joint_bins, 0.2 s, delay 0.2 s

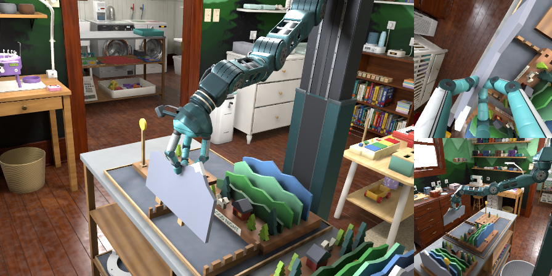R joints -23 63 29 -24 -47 -148, 726 233 240, 17 1 -98, -98 -1 -17, 3, tips 0 -16 152, 5 3 148, -5 3 148. Torso joints 748. Base. Camera 1149 875 645, -56 -74 -39, -81 58 6

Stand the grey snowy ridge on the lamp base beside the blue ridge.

128 130 125 127 129 129 49 128 128 128 128 128 128 128 128 128 143 128 128 128
